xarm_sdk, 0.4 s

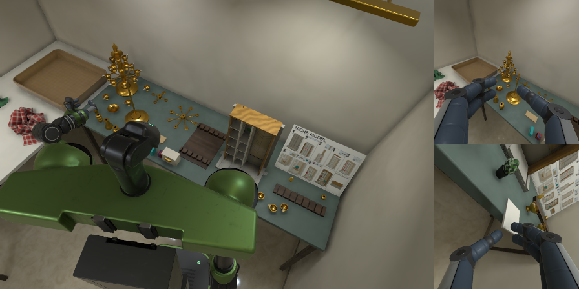R 353 -292 815, 57 -66 -49, 10 -54 84, 14, tips 0 -15 145, 12 15 146, -12 16 146. L 501 436 1375, 91 25 -35, 26 -97 0, 34, tips 0 26 145, 12 -25 147, -12 -25 146. Base. Camera -217 -183 2276, 56 2 -83, 14 -99 6
right.set_servo_cartesian([352.5, -291.9, 815.0, 120.6, -13.9, 33.0])
right.set_gripper_position(92)
right.move_thumb(0.0, -15.4, 144.7)
right.move_index(11.5, 15.2, 145.8)
right.move_middle(-11.5, 15.7, 146.0)
left.set_servo_cartesian([500.8, 436.0, 1374.6, -179.3, -69.8, 14.5])
left.set_gripper_position(227)
left.move_thumb(0.0, 25.6, 145.2)
left.move_index(11.5, -25.1, 146.8)
left.move_middle(-11.5, -25.2, 146.5)
base.move(0.0, 0.0, 0.0)

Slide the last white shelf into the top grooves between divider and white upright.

right.set_servo_cartesian([340.0, -292.4, 804.0, 96.5, -6.7, 53.8])
right.set_gripper_position(99)
right.move_thumb(0.0, -16.6, 145.2)
right.move_index(11.5, 15.1, 147.0)
right.move_middle(-11.5, 15.7, 147.0)
left.set_servo_cartesian([500.8, 435.8, 1374.6, -179.1, -69.8, 14.4])
left.set_gripper_position(226)
left.move_thumb(0.0, 25.7, 145.1)
left.move_index(11.5, -25.2, 146.7)
left.move_middle(-11.5, -25.3, 146.4)
base.move(0.0, 0.1, 0.0)
